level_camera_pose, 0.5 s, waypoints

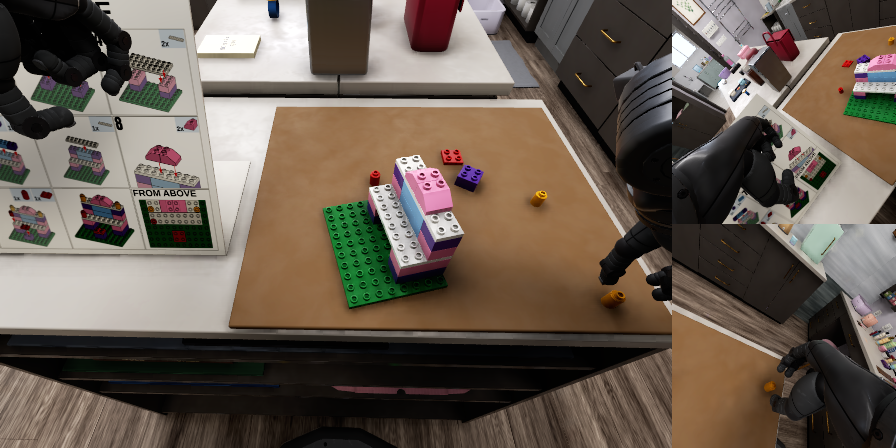R 325 322 165, 0 100 0, 98 0 -22, 34, tips 15 23 125, 24 72 126, 6 73 125, -10 41 66, -22 39 60. L -211 165 248, 0 100 0, -37 0 -93, 21, tips 16 -22 107, 17 -72 108, 7 -44 74, -10 -41 66, -21 -39 59. Base. Head 2 42. Camera 387, -1 80 60, 100 1 0
R581580291500600500598500478034t500500500i500500500m500500500r500500500l500500500 L447541312500600500463500407021t500500500i500500500m500500500r500500500l500500500 B500500500 E500500

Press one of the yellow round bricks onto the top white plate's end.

R582582291500600500598500478014t500505499i500495500m500495500r500499500 Lt501500500
